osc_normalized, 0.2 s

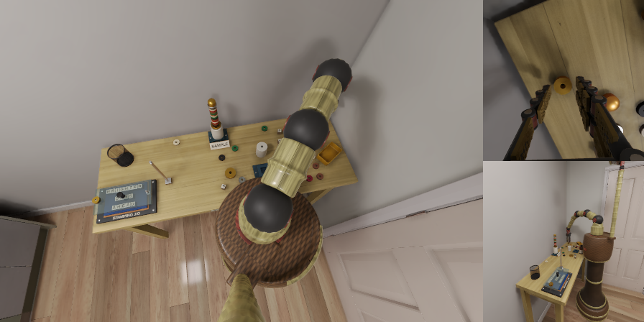R 149 -732 51, -1 2 -100, -53 85 2, 43. Camera 11 131 1071, 27 -34 -90, -79 -62 0

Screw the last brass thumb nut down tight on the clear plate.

[0.002, 0.000, -0.087, -0.005, -0.006, -0.021, 0.34]
